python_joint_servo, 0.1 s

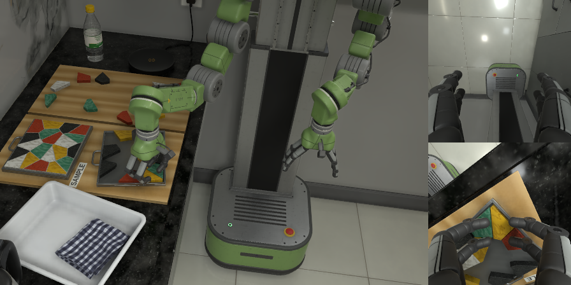R joints 24 13 25 78 111 158 117, 502 -387 35, 0 0 -100, 86 -50 0, 28, tips 18 -22 130, 18 22 131, -18 22 131, -18 -22 131. L joints -22 -37 71 76 123 144 -125, 381 77 26, 0 0 -100, 0 -100 0, 126, tips 18 74 147, 18 -74 147, -18 -74 147, -18 74 147. Torso joints 709. Base. Camera 1406 -172 978, -75 -3 -66, -10 99 7
right.servo_j([0.420, 0.231, 0.439, 1.366, 1.938, 2.757, 2.048])
right.gripper.move(0.028)
right.move_thumb(0.018, -0.022, 0.130)
right.move_index(0.018, 0.022, 0.131)
right.move_middle(-0.018, 0.022, 0.131)
right.move_ring(-0.018, -0.022, 0.131)
left.servo_j([-0.382, -0.640, 1.242, 1.335, 2.144, 2.516, -2.185])
left.gripper.move(0.126)
left.move_thumb(0.018, 0.074, 0.147)
left.move_index(0.018, -0.074, 0.147)
left.move_middle(-0.018, -0.074, 0.147)
left.move_ring(-0.018, 0.074, 0.147)
torso.move(0.709)
base.move(0.000, 0.000, 0.000)

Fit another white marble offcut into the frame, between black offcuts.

right.servo_j([0.443, 0.185, 0.534, 1.335, 1.882, 2.819, 1.933])
right.gripper.move(0.031)
right.move_thumb(0.018, -0.024, 0.131)
right.move_index(0.018, 0.024, 0.131)
right.move_middle(-0.018, 0.024, 0.131)
right.move_ring(-0.018, -0.024, 0.131)
left.servo_j([-0.383, -0.641, 1.242, 1.336, 2.144, 2.516, -2.185])
